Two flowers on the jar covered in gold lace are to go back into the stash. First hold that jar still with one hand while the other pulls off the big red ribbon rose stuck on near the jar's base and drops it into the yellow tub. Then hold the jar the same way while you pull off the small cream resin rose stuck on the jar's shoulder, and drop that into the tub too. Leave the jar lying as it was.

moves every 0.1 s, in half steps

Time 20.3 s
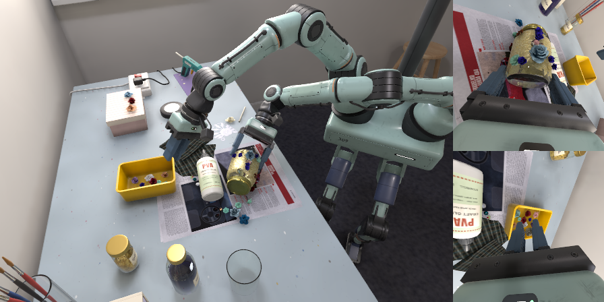C544 R452638386448582474440444443019e546570439 L507660401455554428413455521087e598604414

R399548525
R417554520
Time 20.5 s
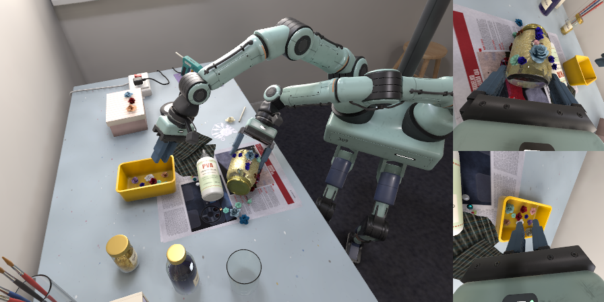C544 R443642388448582474440444443019e540578438 L507660401455554428413455521087e598604414

R442556514
R462552507
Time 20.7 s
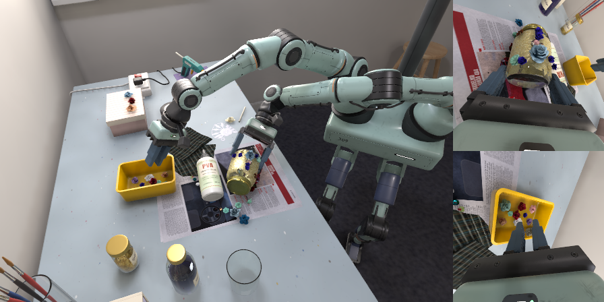C544 R438647389448581474440444443019e535585437 L507660401455554428413455521087e598604414

R480536501
R492518500500500502500
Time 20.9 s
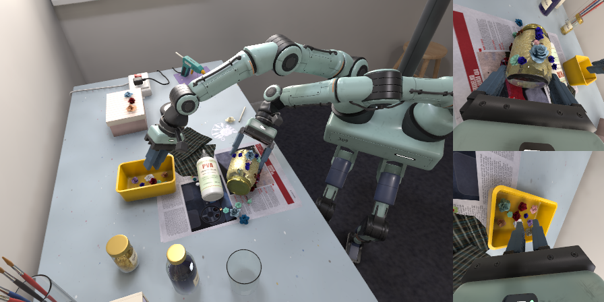C544 R436650389448581474440443443019e533589437 L507660401455554428413455521087e598604414

R498504500
hold
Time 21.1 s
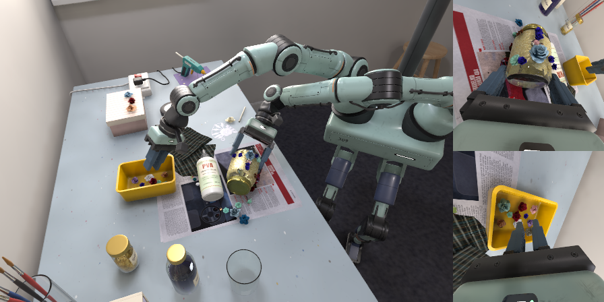C544 R436651389448581474440443443019e533589437 L507660401455554428413455521087e598604414

hold
R500500500500500500515
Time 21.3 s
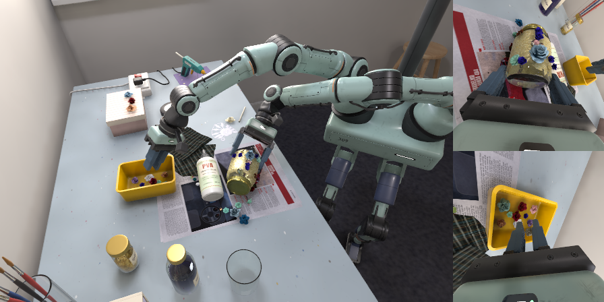C544 R436651389447581474440443443019e533589437 L507660401455554428413455521087e598604414

hold
hold
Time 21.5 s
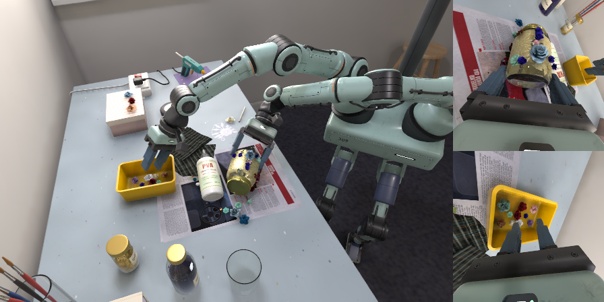C544 R436651389447581474441443443034e533589437 L507660401455554428413455521087e598604414

hold
L500500500500500500510
